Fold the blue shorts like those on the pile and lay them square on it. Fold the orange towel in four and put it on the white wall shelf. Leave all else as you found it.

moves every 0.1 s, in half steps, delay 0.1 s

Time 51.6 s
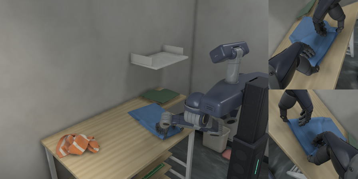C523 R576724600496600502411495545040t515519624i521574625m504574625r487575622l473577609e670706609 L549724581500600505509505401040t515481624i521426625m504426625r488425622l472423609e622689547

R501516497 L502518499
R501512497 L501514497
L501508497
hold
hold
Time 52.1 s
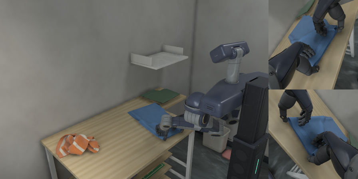C523 R576726600495600503411494545040t515519624i521574625m504574625r487575622l473577609e672706608 L549726581500600506509506401040t515481624i521426625m504426625r488425622l472423609e623689546

R498504501t500505500i500496500m500496500r500494500l500496500 L498504501t500495500i500505500m500504500r500505500l500505500
R497504502 L497506502
R497506502i500496500m500496500r500494500l500496500 L497506502t500495500m500504501r500505500l500505500
R498506504t500504500i500496500m500496500r500494499l500495500 L497506502t500496500i500504500m500504501r500505500l500505500
R498504504r500494500 L496506501t500496500i500504500m500504501r500505500l500505500
R498506504t500504500i500496500m500496500r500494500l500495500 L496506501t500496500i500504500m500504500r500506500l500505500
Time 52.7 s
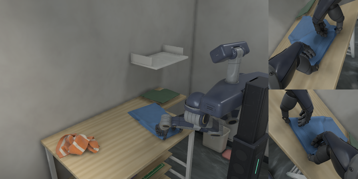C523 R575726601494600503411494544030t515524624i521570625m504569625r487567622l473571609e671706608 L549726582500600506509506401028t515475624i521432625m504432625r488432622l472430609e622689546

R496506505t500504500i500496500r500495500l500495500 L496506501t500496500i500504500m500504500r500506500l500505500
R497504507t500504500m500496501r500494500l500495500 L494506502t500496500i500504500m500504500r500506500l500505500
R499506506t499505500i500497501m500497501r500494500l500495500 Lt500496500i500504500m500504500r500506500l500505500
R499506506t499505500i500497501m500496501r500494500l500495500 L493506500t500496500i500504501m500504501r500506500l500505500
R497506507t499505500i500496500m500495500r500494499l500495500 L493506500t500495500r500506500l501505500
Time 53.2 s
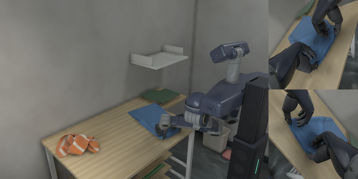C523 R574726602494600502411494544021t515529625i521565625m504564625r487559622l473563609e671706609 L549726584500600506509506401017t515469624i521437625m504438625r488440622l472438609e621689547

R497506507t500506500i500494500m500495500r500494499l500495500 L493506500t500495500i500504500m500504501r500506499l501505500
R498506508t500507500i499494500m500495500r500494500l500495500 L493508500t500495500i500506500m500505500r500506499l500505500
R498508508t499508499m500495500r500495500l500495500 L493508500t500495500i499506500m500505500r500506500l500505500
Rt499508499i499493500m500494500r501495500l500495500 L492508498t500495500i499506500m500505500r500505500l500505500
Rt499508499i500493499m500494499r501496500l500494500 Lt499494499i499507499m500505500r500505500l500505500
